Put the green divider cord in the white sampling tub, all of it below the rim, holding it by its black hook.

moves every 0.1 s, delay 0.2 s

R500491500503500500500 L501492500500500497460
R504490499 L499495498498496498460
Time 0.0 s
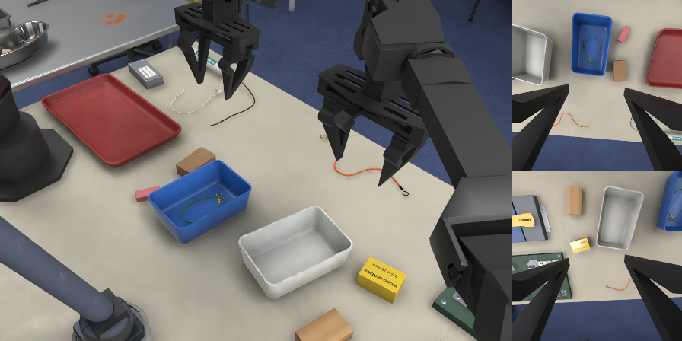C542 R532604367500600498431502572066 L483605415498600500432498574066

R512489496 L496499496495489499460
R523488492 L493509489492484500465
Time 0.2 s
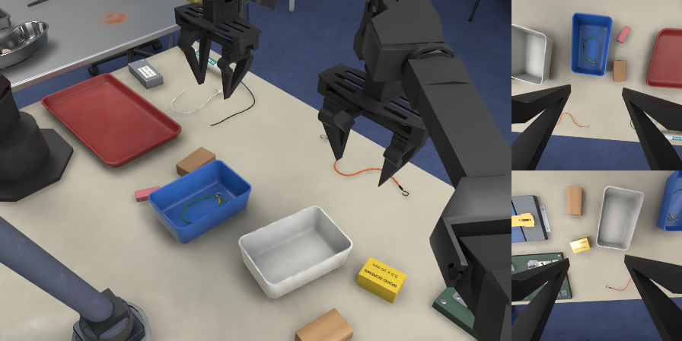C542 R532604367500600498431501572066 L483605415498600500432499573057

R535488488 L491519481490481500500
R542486485 L489527475490480500500
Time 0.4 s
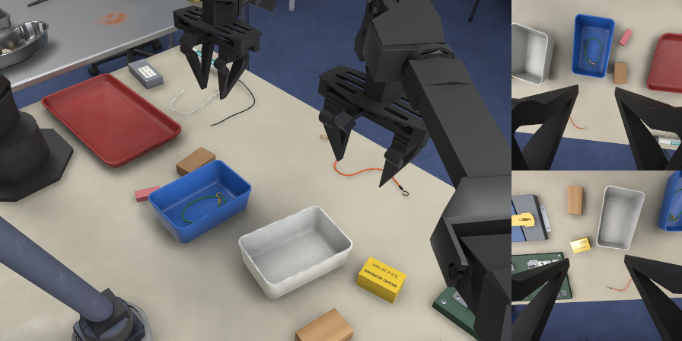C542 R532605367500600497431502572066 L482607414497600498428499569039

R543486484 L488531471490479500500
R537486486 L488535468490480501500
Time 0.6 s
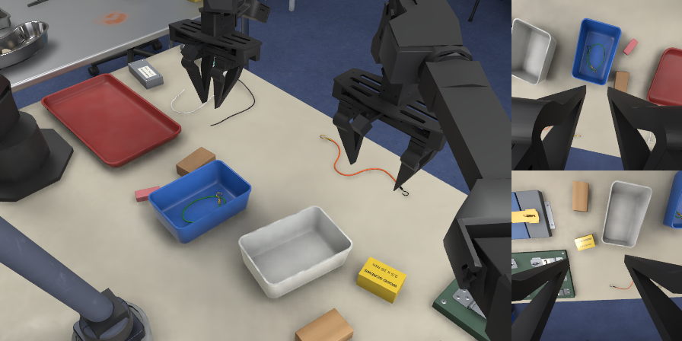C542 R538605365500600497431502572066 L481612412496600493421501561021

R527486489 L489540468489480502500
R516487493 L491542471489480502500
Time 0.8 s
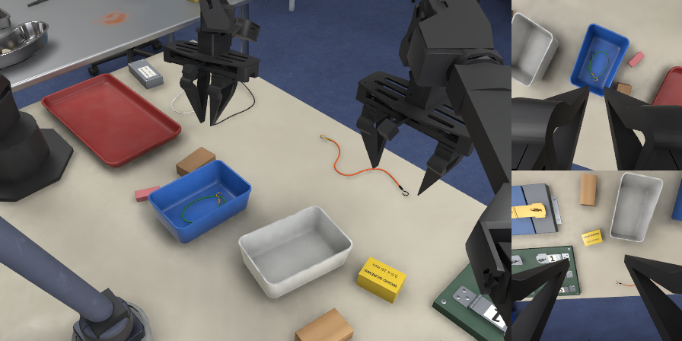C542 R545604363500600497431502572066 L479619408495599487414502551018

L491544473489479503500
R503488497 L492544476489479503500
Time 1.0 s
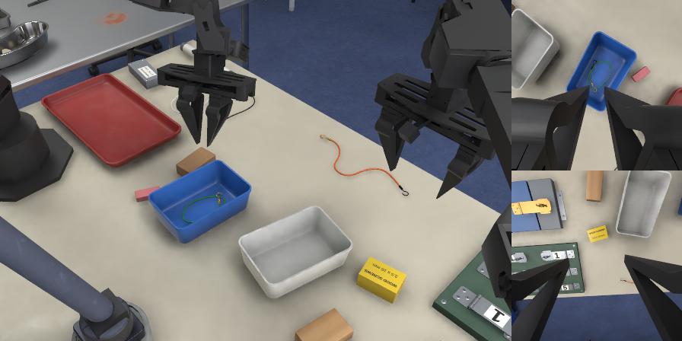C542 R549604362500600497431502573066 L477626403495598481409503541018

L493542479489478503500
L495534483490479503500
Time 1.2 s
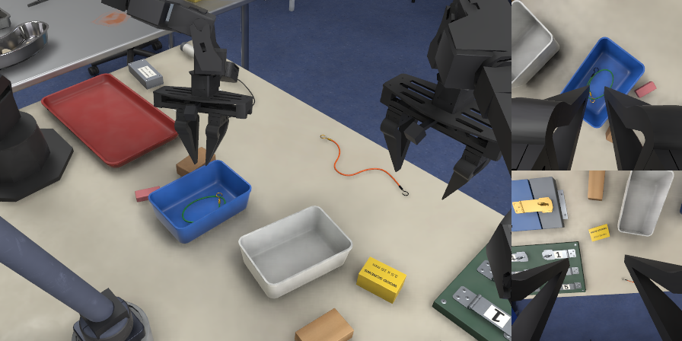C542 R550604361500600497431502573066 L476633399496597475405503530018

L497525488491481503500
L499514493494486502500
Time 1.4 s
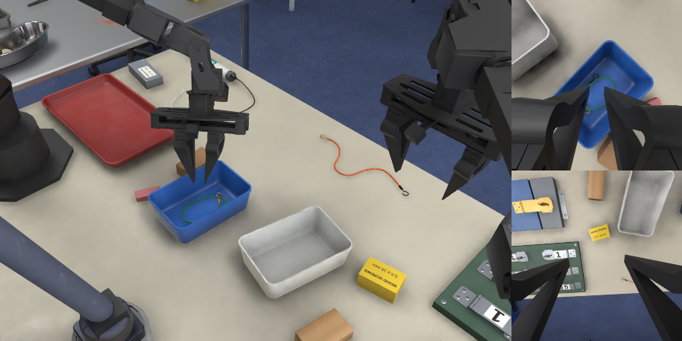C542 R550604361500600497431502573066 L475640396497595469402502518018

L500506497
L502501500498495500500
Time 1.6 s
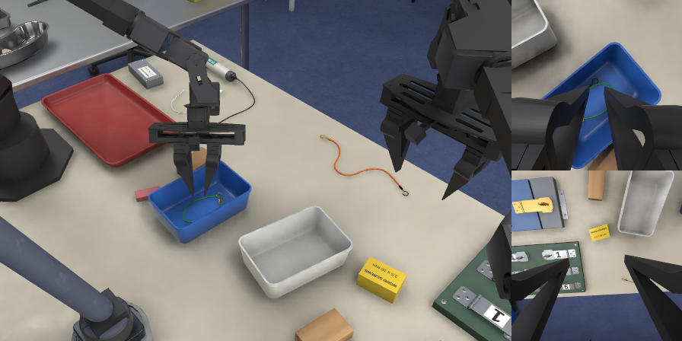C542 R550604361500600497431502573066 L474645394498594465400501509018

hold
L502497501
